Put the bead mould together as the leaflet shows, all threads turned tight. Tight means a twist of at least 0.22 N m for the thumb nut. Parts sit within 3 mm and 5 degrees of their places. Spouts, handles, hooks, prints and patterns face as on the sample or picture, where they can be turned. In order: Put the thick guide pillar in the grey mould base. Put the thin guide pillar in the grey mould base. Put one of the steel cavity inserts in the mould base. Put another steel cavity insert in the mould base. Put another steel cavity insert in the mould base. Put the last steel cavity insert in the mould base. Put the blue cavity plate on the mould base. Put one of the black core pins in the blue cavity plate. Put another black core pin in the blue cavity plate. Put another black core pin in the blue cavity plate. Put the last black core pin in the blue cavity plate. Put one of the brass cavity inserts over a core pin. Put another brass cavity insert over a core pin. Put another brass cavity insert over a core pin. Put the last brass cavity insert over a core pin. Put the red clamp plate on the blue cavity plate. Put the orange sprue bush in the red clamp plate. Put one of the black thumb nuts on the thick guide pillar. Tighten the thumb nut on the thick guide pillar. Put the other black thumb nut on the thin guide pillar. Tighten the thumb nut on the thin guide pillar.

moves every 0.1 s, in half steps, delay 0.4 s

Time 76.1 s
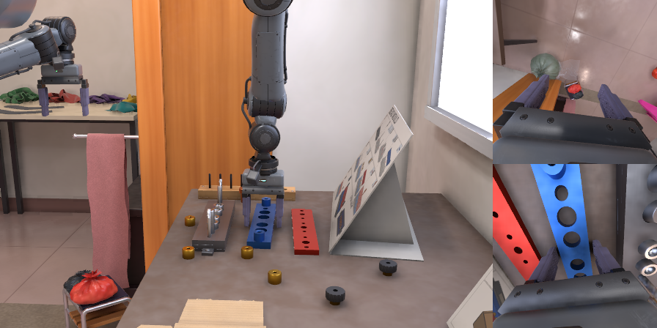C515 R510616551500600500401500511066e509481514 L379557603500600500400500495094e326532537

hold
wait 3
R500500500500500500460
R500500500500500500490
R500490500500500500490
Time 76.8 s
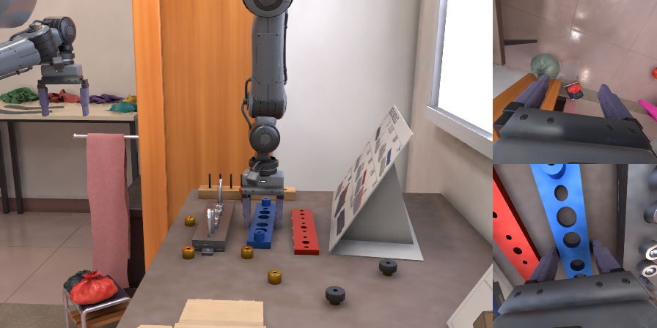C515 R510616551500600500401500511064e509481514 L379557603500600500400500495094e326532537

R500478500500500500490
R490458501
R477438499500498500500
R461428498
R446426496500498500500
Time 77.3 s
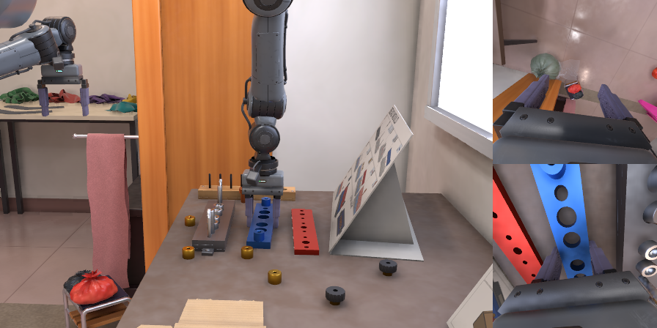C515 R509615551500600500401500511052e509480513 L379557603500600500400500495094e326532537

R435430494500496500500
R431436493
R431456493499498502500
R433478497500496500500
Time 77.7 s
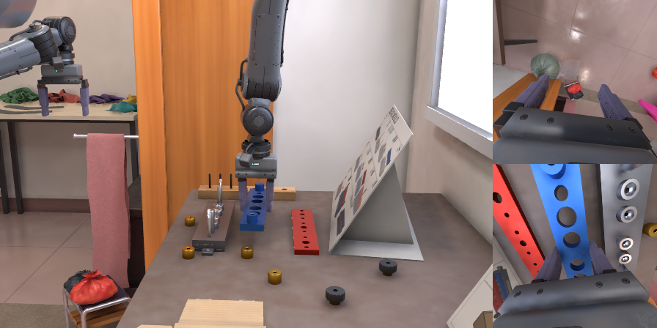C515 R504603550500600500400500510052e511470511 L379557603500600500400500495094e326532537

R449500498
R471512498
R489510498
hold
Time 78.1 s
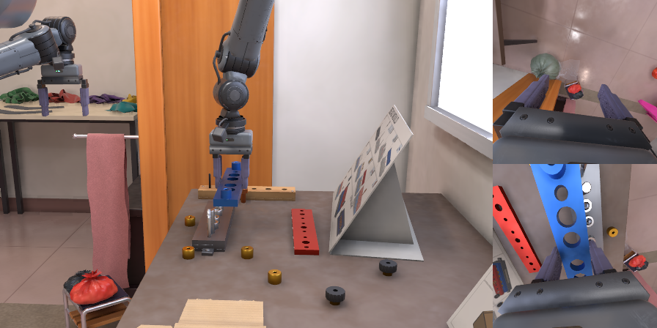C515 R487590549500600500400500507052e512463508 L379557603500600500400500495094e326532537

hold
hold
hold
R502498501
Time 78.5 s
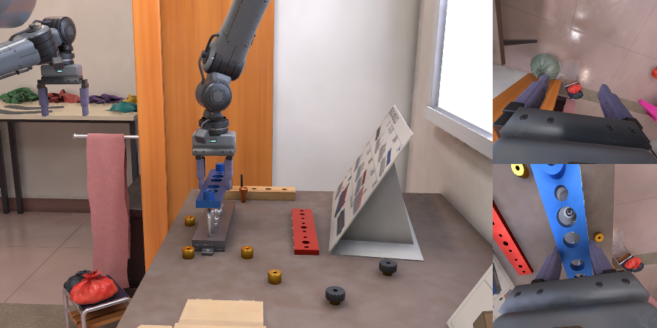C515 R481592548500600500400500506052e512466509 L379557603500600500400500495094e326532537

hold
R502498501
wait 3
R500500500
R500502500499500502500
R500504500
R500506500
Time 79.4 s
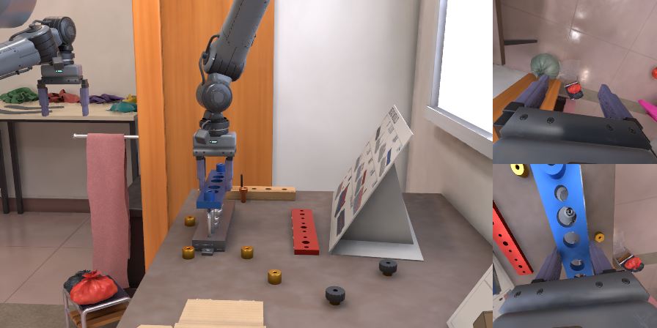C515 R482592548500600500400500506052e512466510 L379557603500600500400500495094e326532537

R501508498
R503508499
R502508501
R500508500
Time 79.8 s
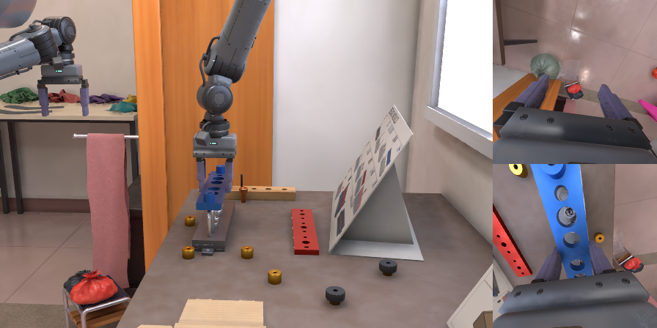C515 R482593548500600500400500506052e512467510 L379557603500600500400500495094e326532537

R500508500
R500508500
R500508500
R500510500500500500500
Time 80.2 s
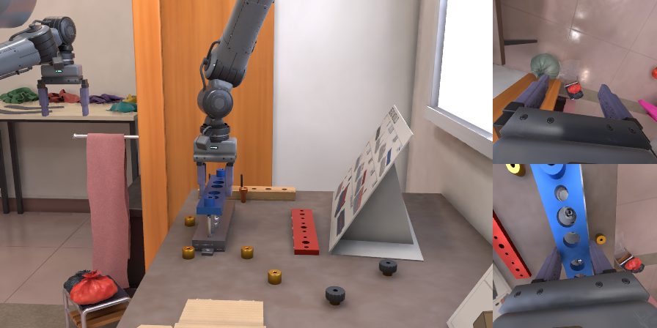C515 R482596548500600500400500506052e512468510 L379557603500600500400500495094e326532537

R500510500
R500508500
R503506499
R503508499
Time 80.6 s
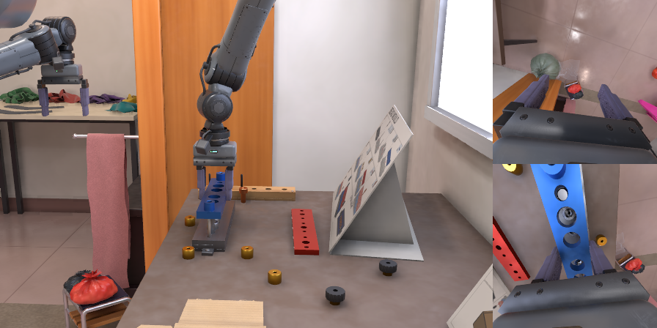C515 R482598548500600500400500506052e511470511 L379557603500600500400500495094e326532537

R500508500
R500508500
R500508500
R500508500
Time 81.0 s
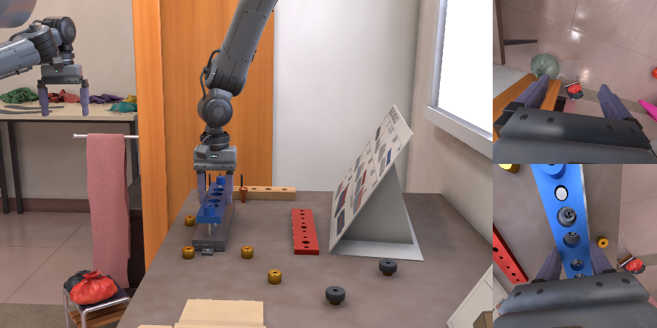C515 R482601548500600500400500506052e511472511 L379557603500600500400500495094e326532537

R502508501
R502508501
R500506500
R500506500
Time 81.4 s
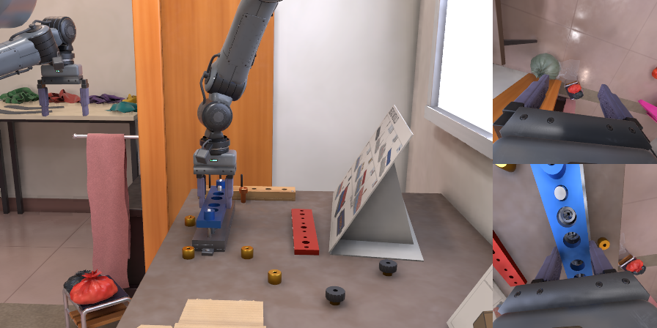C515 R482603548500600500400500506052e511474512 L379557603500600500400500495094e326532537

R500508500
R500508500
R502508501
R502508501
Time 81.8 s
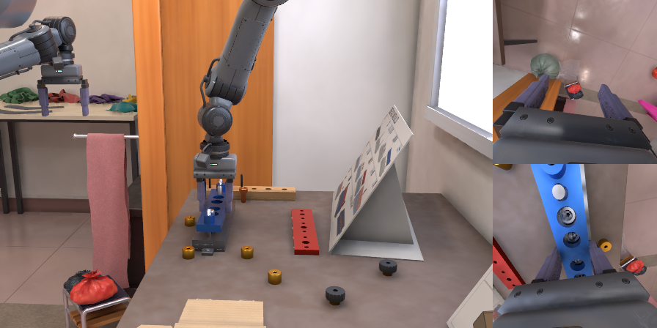C515 R482606548500600500400500506052e510476512 L379557603500600500400500495094e326532537

R500508500
R500508500
hold
R502500501
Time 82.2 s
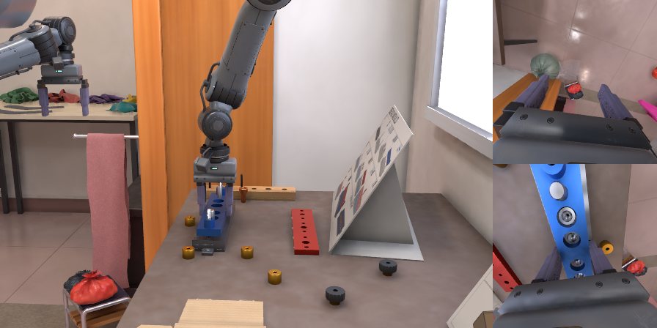C515 R482608548500600500400500506052e510478513 L379557603500600500400500495094e326532537

hold
hold
R500498500
hold
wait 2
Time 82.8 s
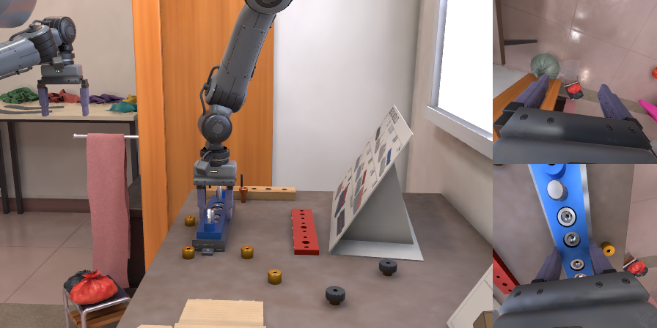C515 R482609548500600500400500506052e510479513 L379557603500600500400500495094e326532537

R500500500500500500510
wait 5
R500496500
R500486500
R502472504500500500460
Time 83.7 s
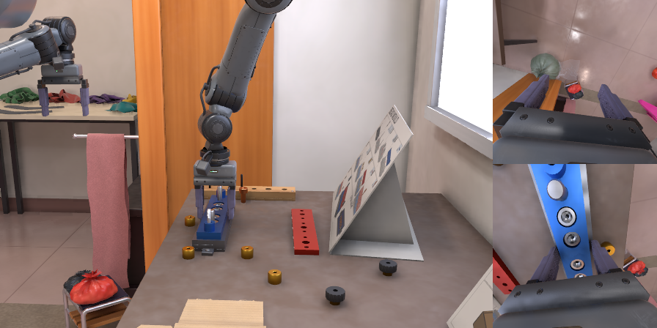C515 R482609548500600500400500506062e510479513 L379557603500600500400500495094e326532537

R501460517500498500460
R499452538500496500460
R499450564500494500465
R499450583500494500500
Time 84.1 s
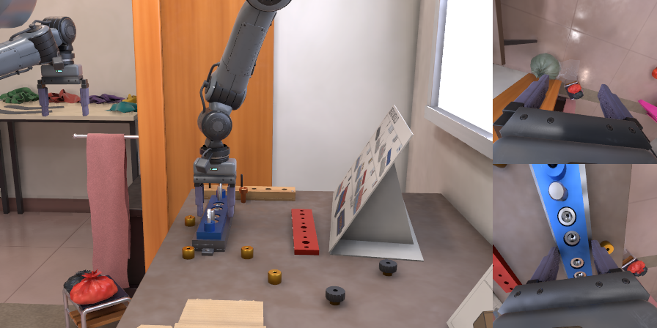C515 R482606549500600500400500506062e510477513 L379557603500600500400500495094e326532537

R499458593500494500500
R500470595500492500500
R498486599500490500500
R498498606500490500500
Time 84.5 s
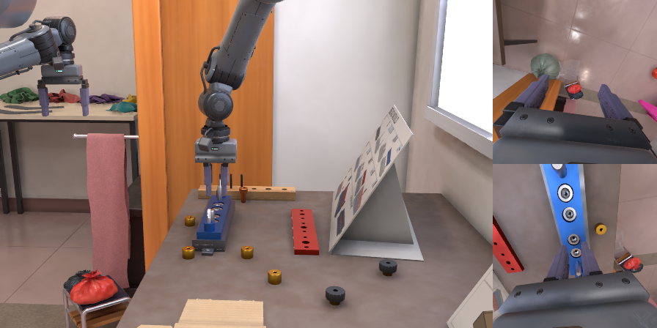C515 R482597559500600500400500503022e511474513 L379557603500600500400500495094e326532537

R497508610500492500500
R498512606500492500500
R498516599500492500500
R498518587501492498500e450530570
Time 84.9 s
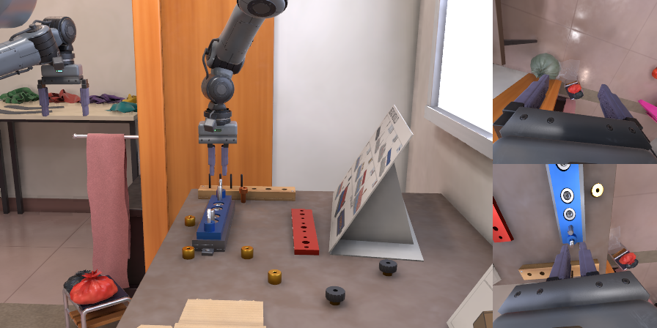C515 R482591581500600500400500496020e508481521 L379557603500600500400500495094e326532537

R501520558e463516550
R503520528501498498500
R503514507
hold
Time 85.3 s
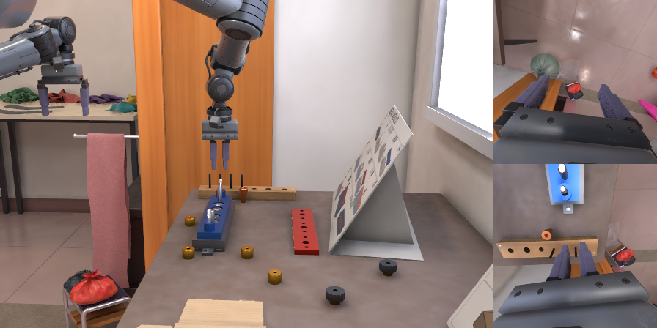C515 R481595606499600500401499489020e495494541 L379557603500600500400500495094e326532537

hold
R502502501
R500506500
R500512500
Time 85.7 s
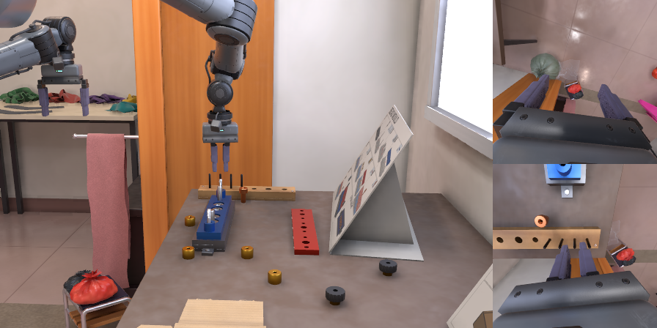C515 R482597609499600500401500488020e492496544 L379557603500600500400500495094e326532537

R500522500
R500528500
R500522500
R500514500
hold
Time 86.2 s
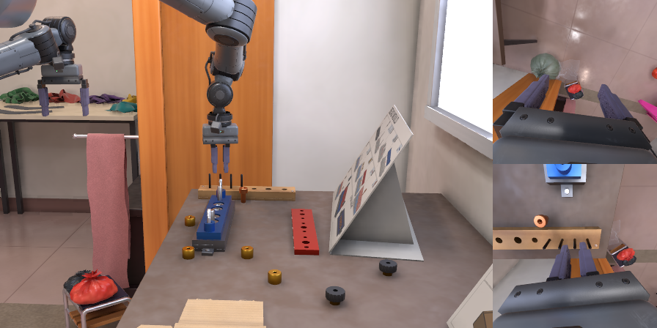C515 R482599610500600500401500489020e491497545 L379557603500600500400500495094e326532537

R499502502
R499500502498500499480
hold
hold
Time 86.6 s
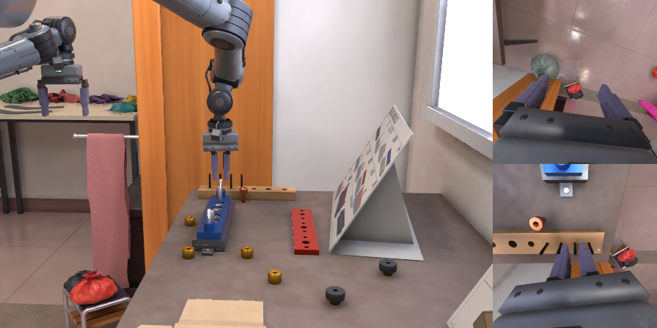C515 R482604609500600500401500488020e489499545 L379557603500600500400500495094e326532537

hold
hold
hold
R500498500
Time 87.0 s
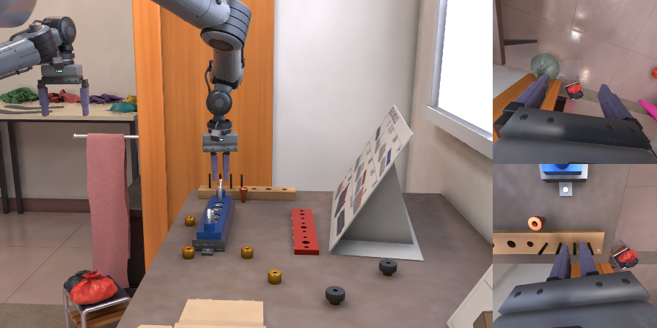C515 R481604610500600500401500488020e489499546 L379557603500600500400500495094e326532537

R501486498
R501470498
R501454496
R502446487500498500500
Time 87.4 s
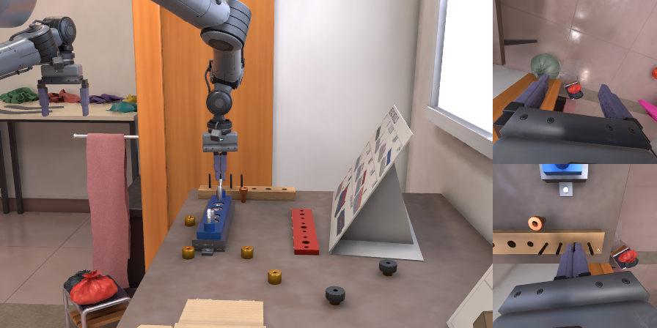C515 R482604610500600499401500488005e489499546 L379557603500600500400500495094e326532537

R502446461500492500500
R501452432500484500500
R503456411499480502500
R503454404499480502500
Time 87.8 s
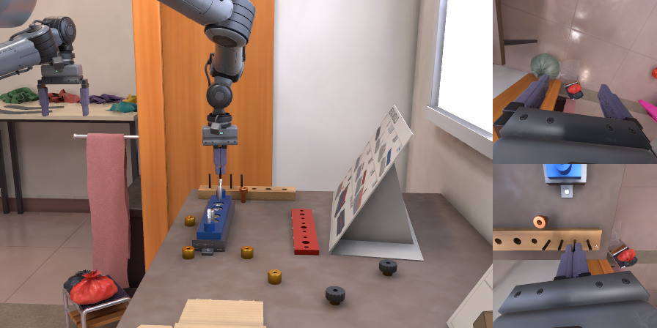C515 R482598609500600500401500488005e492496544 L379557603500600500400500495094e326532537

R502460401499478502500
R503472397499478502500
R503494400499478502500
R501516410500480500500
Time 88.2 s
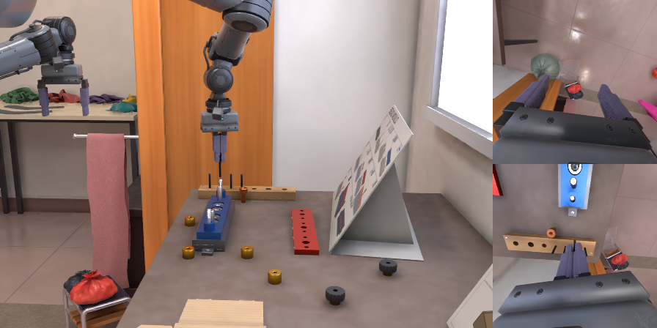C515 R482585593500600500403500476005e505484528 L379557603500600500400500495094e326532537

R501542436500486500500
R501558462499492502500
R501554484
R501538496
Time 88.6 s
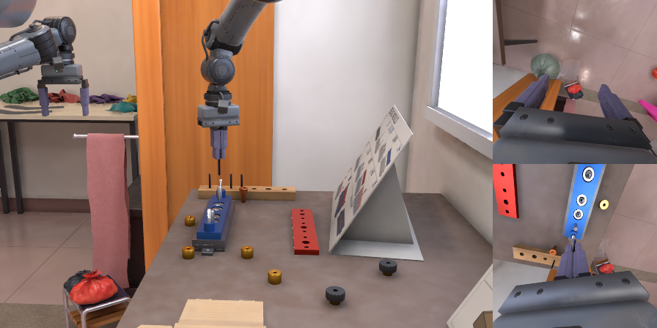C515 R483580573500600500407500462005e510473517 L379557603500600500400500495094e326532537

R500520500
hold
hold
hold
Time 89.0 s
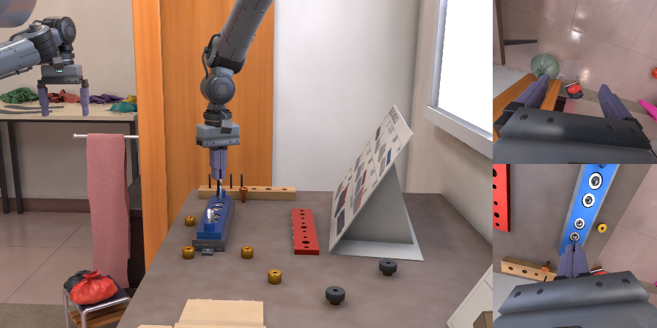C515 R483591564500600499410499456005e511473515 L379557603500600500400500495094e326532537

hold
hold
R498498499
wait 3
R500502500
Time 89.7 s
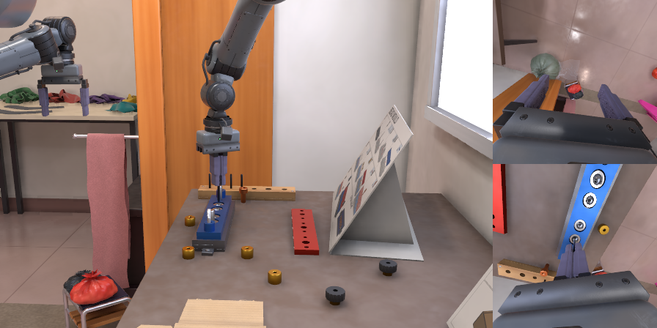C515 R483594564500600500410500456005e510475515 L379557603500600500400500495094e326532537

R500506500501498498500
R500510500
R500510500
R500510500
R500510500502500501500
